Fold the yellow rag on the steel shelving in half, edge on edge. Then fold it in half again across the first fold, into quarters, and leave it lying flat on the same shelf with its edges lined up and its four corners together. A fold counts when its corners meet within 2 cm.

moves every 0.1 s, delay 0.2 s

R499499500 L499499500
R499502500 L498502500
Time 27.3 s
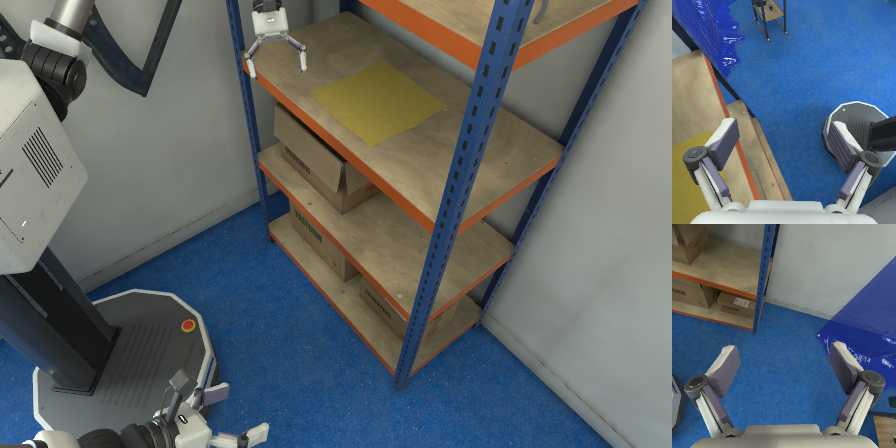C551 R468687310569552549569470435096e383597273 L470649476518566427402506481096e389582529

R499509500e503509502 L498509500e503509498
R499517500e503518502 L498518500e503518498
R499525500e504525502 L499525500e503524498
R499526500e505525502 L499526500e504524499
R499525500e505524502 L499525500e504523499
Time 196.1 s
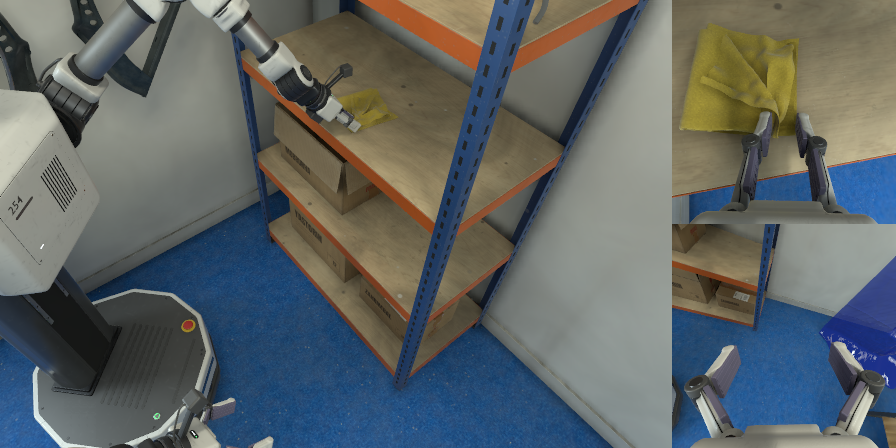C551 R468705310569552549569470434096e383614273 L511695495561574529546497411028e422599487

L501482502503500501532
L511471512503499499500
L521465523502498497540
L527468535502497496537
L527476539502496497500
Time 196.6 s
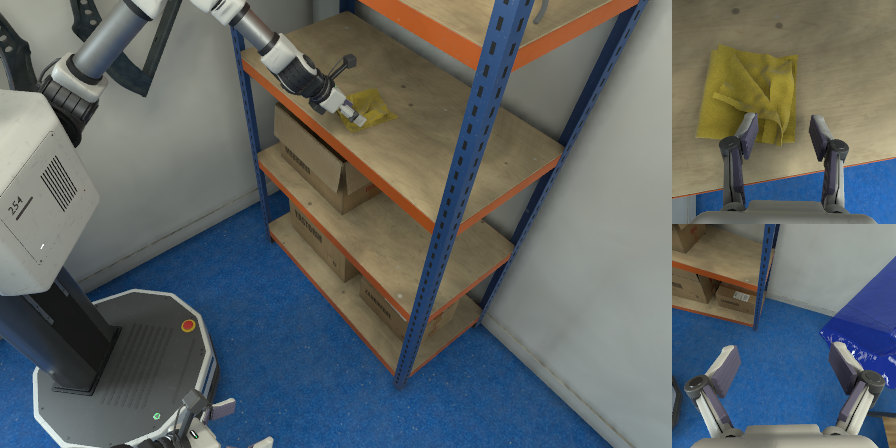C551 R468705310569552550569470434096e383614273 L514687498560573532547500412064e420597486

L519486528
hold
hold
hold
hold
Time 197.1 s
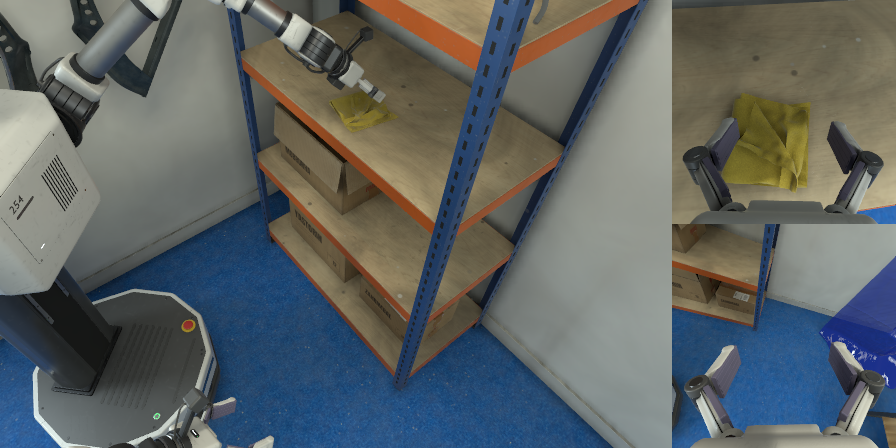C551 R468705310569552549569470435096e383614273 L523679510561571535550500414096e421600492

L499500501
L497501500500500500460
L485505495499501501460
L472510490499502502460
L466513488499502502460
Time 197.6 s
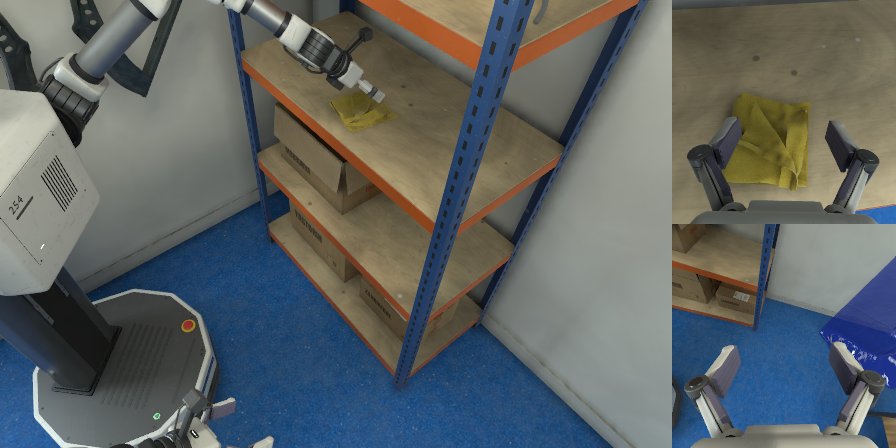C551 R468705310569552549569470435096e383614273 L523679509561571536550500414084e421600492

L467516488498502502462
L475518491498502503500
L483520494
L491522498496501500500
L495521500494500498500
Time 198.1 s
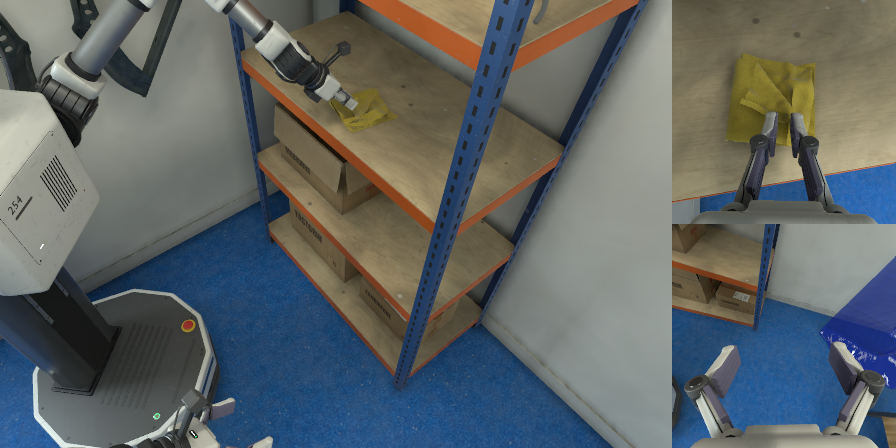C551 R468705310569552550569470435096e383614273 L509687504560574532547499412015e416596495

L497516501493500497500
L497509501495500497500
L499504500496500498500
L500503498498500499507
L502502496502500501500
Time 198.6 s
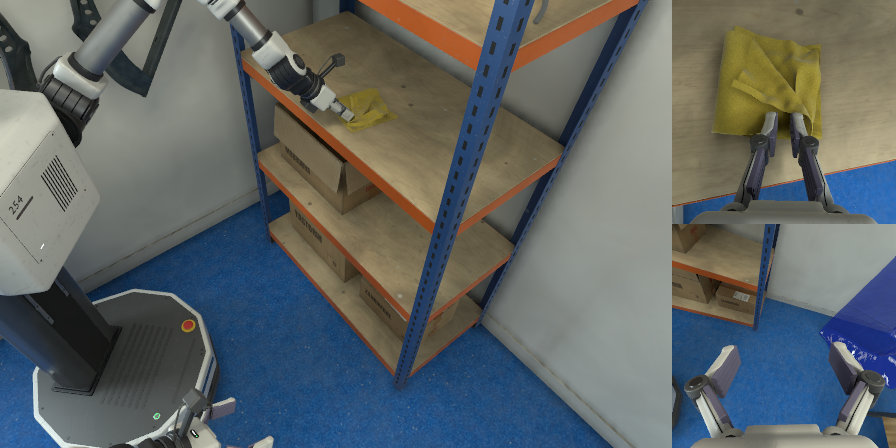C551 R468705310569552549569470435096e383614273 L507695504563574525547490412015e417599499

L502501494506500503516
L503502494506500503500
L503502494504500502511
L503501495
L502501496500500500511
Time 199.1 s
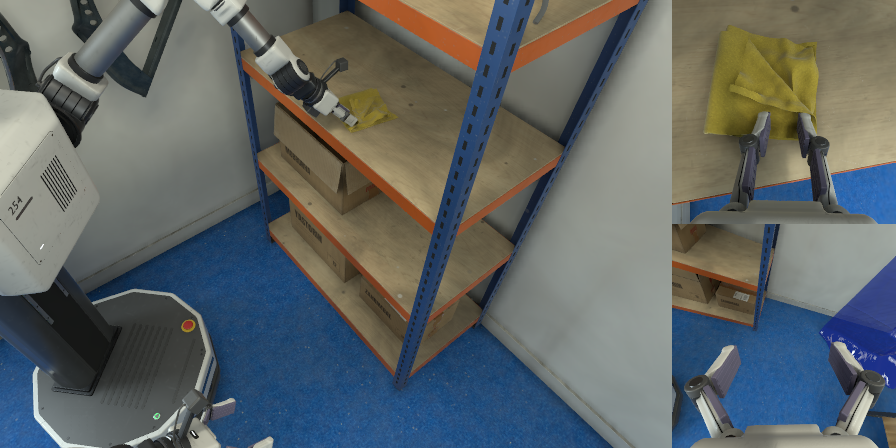C551 R468705310569552549569470434096e383614273 L509696501561574529547496412035e420600494

L502501497
L502501497500500500508
hold
L500499499
L499490500501500501500
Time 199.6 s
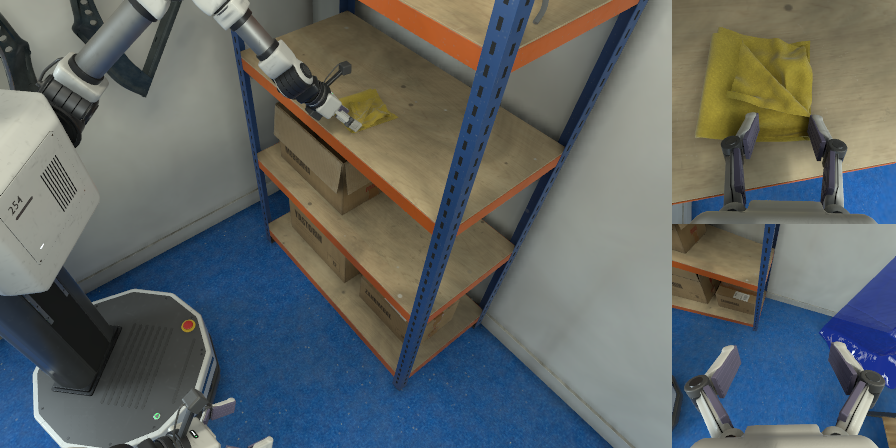C551 R468705310569552549569470435096e383614273 L510696499560574530547497412057e422600490

L500481501502500501508
L509477506502497500500
L518478511502494499509
L524480514501492498500
L527481515501490497515
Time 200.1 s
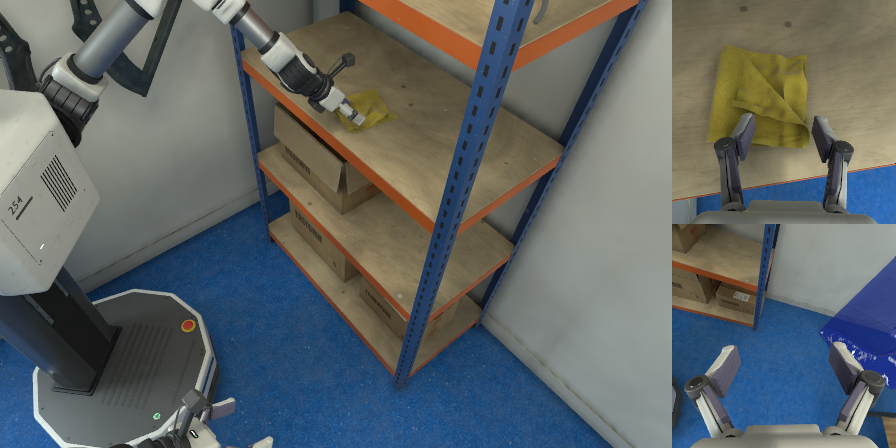C551 R468705310569552550569470435096e383614273 L513689500559574533549500413068e420598489

L530485520502487497500
L531490523502486498500
L521496517501490498500
hold
L499498502501499499500
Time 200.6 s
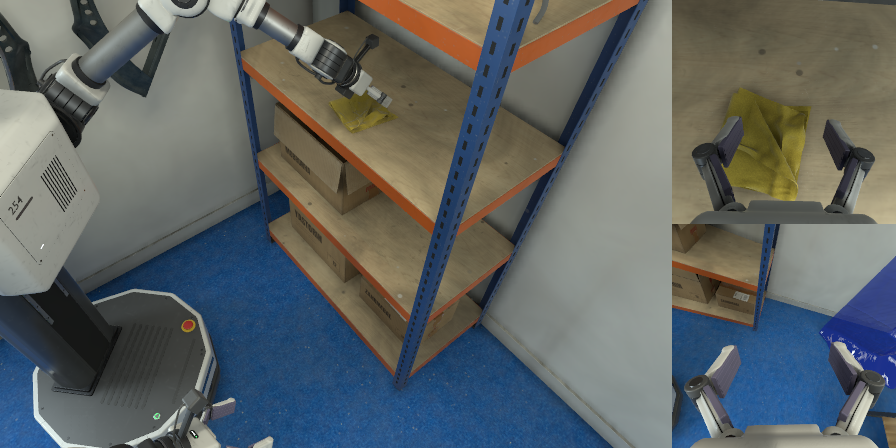C551 R468705310569552549569470434096e383614273 L527682509553572546565500424088e427605485

hold
hold
L501504501500493500487
L502508501501486501473
L501510501501482502500
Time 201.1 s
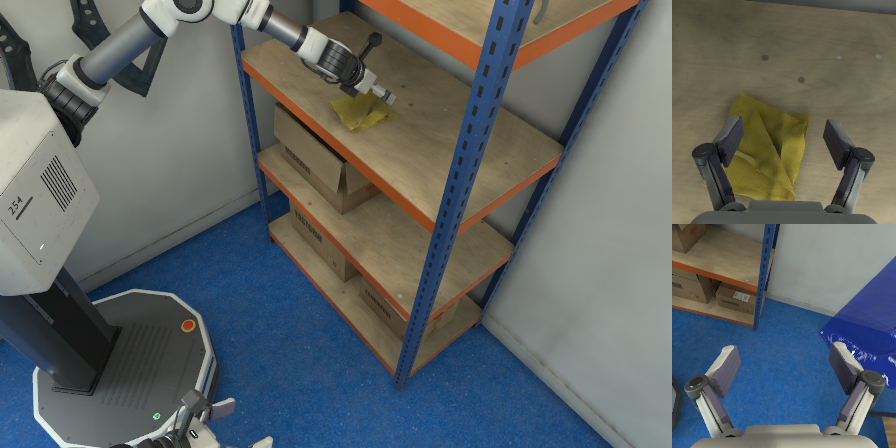C551 R468705310569552550569470434096e382614273 L528682510552571547567500426088e429607484

L500509500501481502486
L499509501501482501500
L499509501501483501500
L499508501500485501500
L499508500500488501500
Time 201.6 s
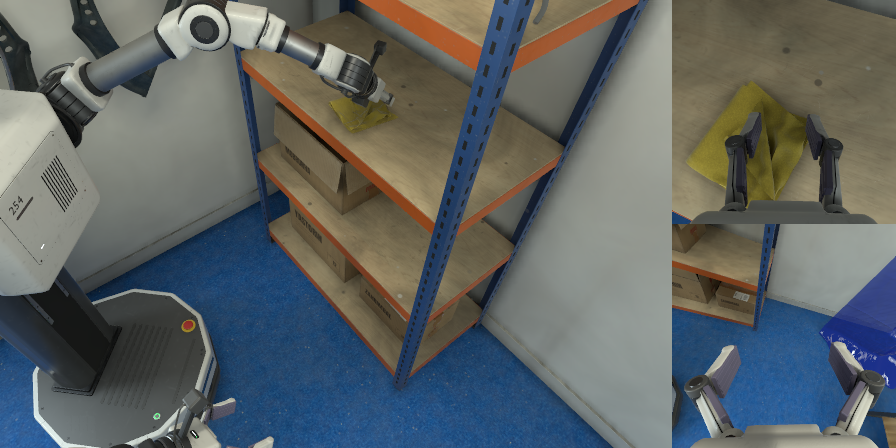C551 R468705310569552549569470435096e382614273 L529687510534571561586503449051e436617476

L498513500501493501500
L498519501
L498517501
L499510501500500500500
L498504501
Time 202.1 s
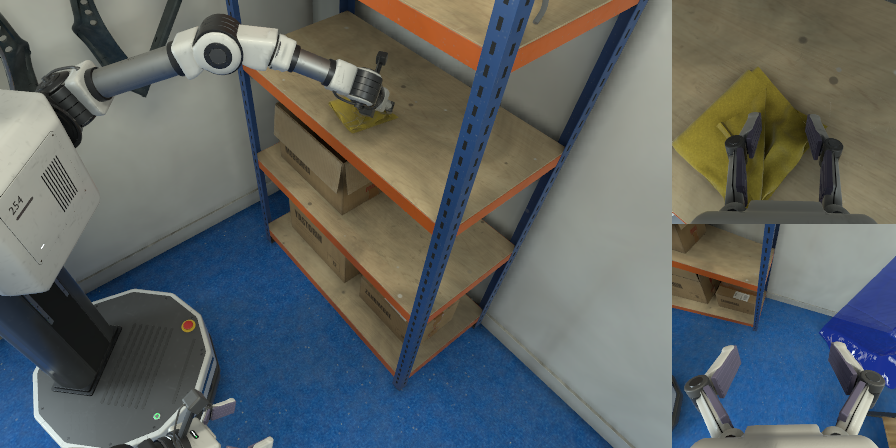C551 R468705310569552549569470434096e382614273 L529694510523571566593505463051e441628473

hold
L500500501
L502501500500500500507
L503501500500500499500
L503501500499500499513
